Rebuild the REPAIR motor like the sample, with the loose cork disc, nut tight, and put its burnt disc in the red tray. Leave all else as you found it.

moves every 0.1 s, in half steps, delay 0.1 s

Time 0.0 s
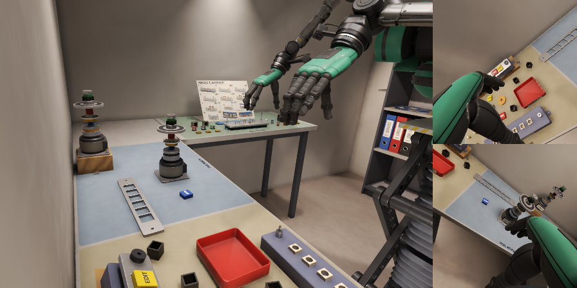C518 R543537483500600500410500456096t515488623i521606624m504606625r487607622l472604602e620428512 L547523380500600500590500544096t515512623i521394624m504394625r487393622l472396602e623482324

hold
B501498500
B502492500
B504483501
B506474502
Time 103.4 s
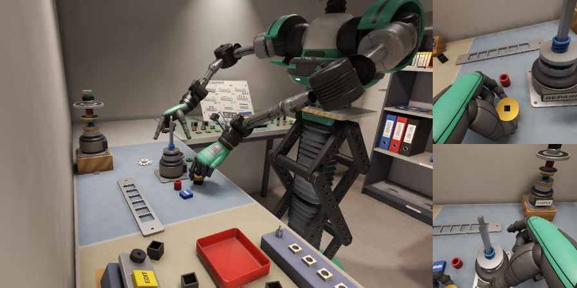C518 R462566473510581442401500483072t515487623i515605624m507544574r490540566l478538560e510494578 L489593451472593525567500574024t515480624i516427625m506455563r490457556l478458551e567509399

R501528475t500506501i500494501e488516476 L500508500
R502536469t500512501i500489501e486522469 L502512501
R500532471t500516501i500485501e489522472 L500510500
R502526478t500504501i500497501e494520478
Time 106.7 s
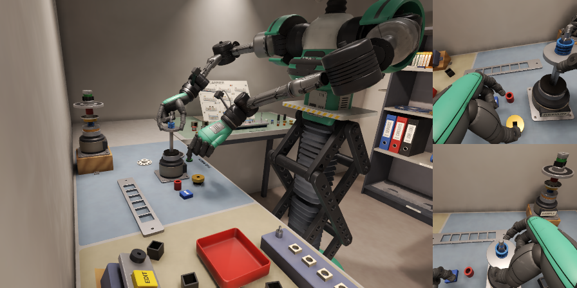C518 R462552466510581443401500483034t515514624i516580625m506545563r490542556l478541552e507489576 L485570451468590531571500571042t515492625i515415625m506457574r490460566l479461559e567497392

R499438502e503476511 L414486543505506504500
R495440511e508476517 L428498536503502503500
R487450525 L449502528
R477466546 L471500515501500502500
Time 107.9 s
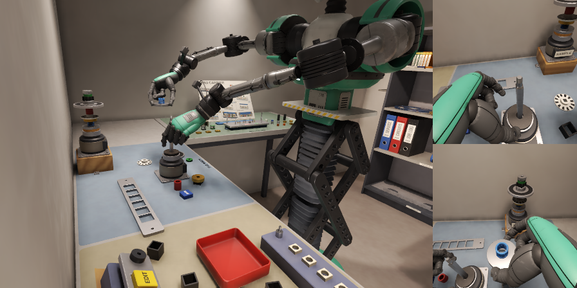C518 R448539493510581442401500483034t515514624i514581625m506545563r490543556l478542551e519482591 L467567460467587536573500568042t515492625i515415625m506457574r490460566l479461559e559498403

L500500500
hold
R500498500
hold
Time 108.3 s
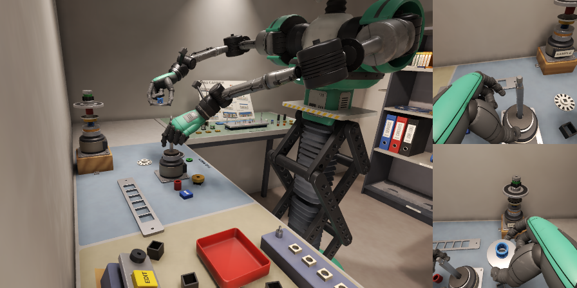C518 R447539495510581442401500483034t515514624i514581625m506545563r490543556l478542551e519481591 L467567460467587536573500568042t515492625i515415625m506457574r490460566l479461559e559498403

R500498500
hold
Rt501524495
hold
L502500501
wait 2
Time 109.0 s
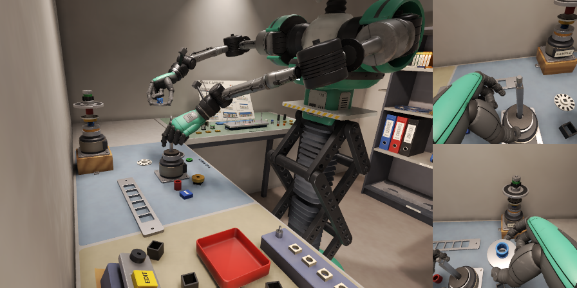C518 R447539495510581442401500483034t514514624i514581625m506545563r490543556l478542551e519481591 L467567460467587536573500568042t515492625i515415625m506457574r490460566l479461559e559498403

hold
L496516507
L492532514
L490544522
L490540520
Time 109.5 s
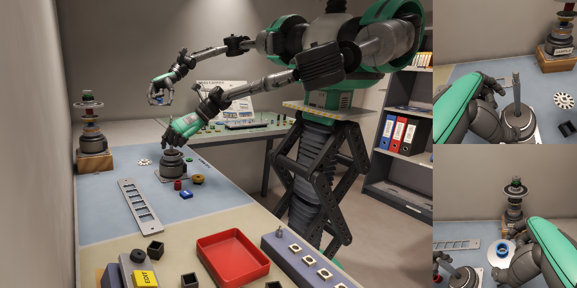C518 R447539495510581442401500483034t514514624i514581625m506545563r490543556l478542551e519481591 L466571462467587536573500568042t515492625i515415625m506457574r490460566l479461559e558501407

L492532514
L494522509
L497510503
hold
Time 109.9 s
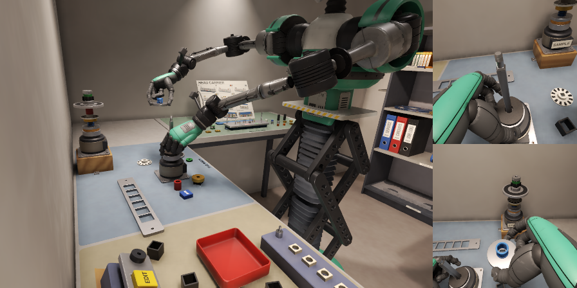C518 R447539495510581442401500483034t514514624i514581625m506545563r490543556l478542551e519481591 L464577465467587536573500568042t515492625i515415625m506457574r490460566l479461559e557504412

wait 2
Lt499498500i500502500
Lt499496500i500505500
Lt500496500
Lt500496500i500505500
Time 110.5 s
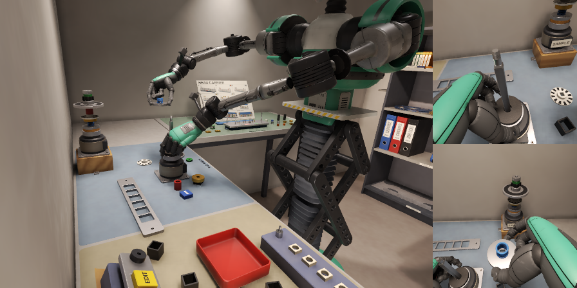C518 R447539495510581442401500483034t514514624i514581625m506545563r490543556l478542551e519481591 L464577465467587536573500568037t515489625i515419625m506457574r490460566l479461559e557504412

Lt500497500i500505500
Lt500497500i501500500
Lt500497500i500499500
Li500504500
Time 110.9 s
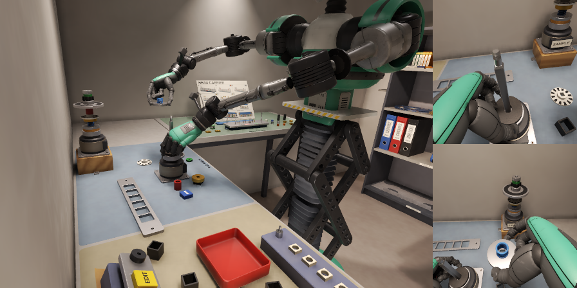C518 R447539495510581442401500483034t514514624i514581625m506545563r490543556l478542551e519481591 L464577465467587536573500568034t515486625i515419626m506457574r490460566l479461559e557504412

Lt501495499i501510499m500500498r500500499l500500499
Lm500500497r500500497l500500498
Lt501493499i501510499m500500497l501500497
Lt500491499i500510499m500500497r500500497
Lt500490499i500511499m500500497r500500497l501499498
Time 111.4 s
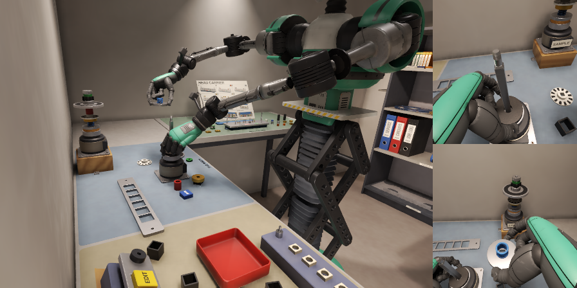C518 R447539495510581442401500483034t514514624i514581625m506545563r490543556l478542551e519481591 L464577465467587535573500568032t515486624i515422625m506457571r490460563l479461557e557504412

Lt501488499i501512498m500500497l500499498
Lt501487499i502514498m500500497r500499498
Lt501486499i502515498m500500497r499499498l500500498
L502498501t501485498i501516497l500499498
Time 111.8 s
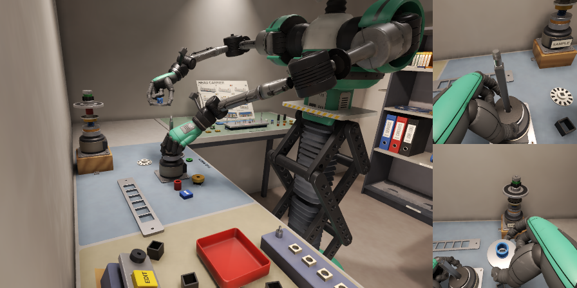C518 R447539495510581442401500483034t514514624i514581625m506545563r490543556l478542551e519481591 L464577465467587535573500568031t515485624i516423625m506456567r490459560l479460555e557504412

L502490501t501484498i501517497m500499498r500499498
L500476500t501483497i501518497m500499498r500499498l500499498
L500454500
L500434500t501482497i502519497m500499498r500499498l500499498
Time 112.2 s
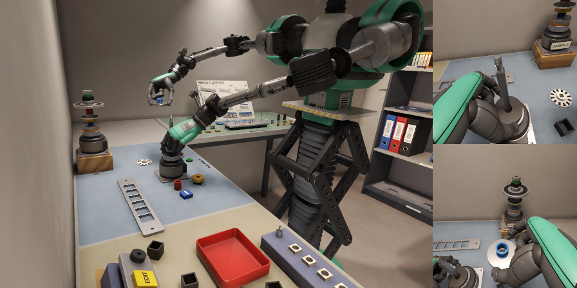C518 R447539495510581442401500483034t514514624i514581625m506545563r490543556l478542551e519481591 L464573465467587536573500568031t515485624i515423625m506455565r490458558l478459552e557502410

L500420500
L500414500
L502414501
L502414501
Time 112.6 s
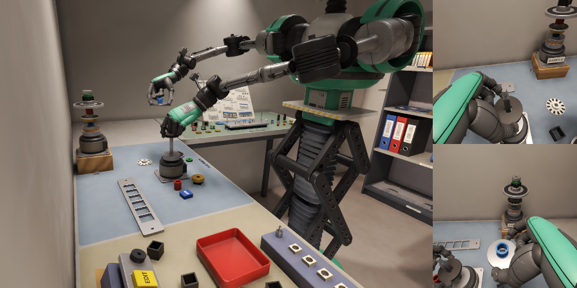C518 R447539495510581442401500483034t514514624i514581625m506545563r490543556l478542551e519481591 L464556465467587535573500568031t515485624i515423625m506455563r490457556l478458551e557494406

L500414500
L503416497
L513430475499498498500
L525450445497494495500
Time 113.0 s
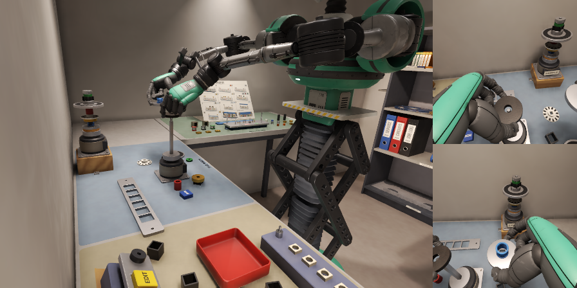C518 R447539495510581442401500483034t514514624i514581625m506545563r490543556l478542551e519481591 L465540463467588535573500569031t515485624i515423626m506455563r490457556l478458551e557486402

L538474415497492495500
L546494399495490495500
L552506392496490493500
L552510394494488490500
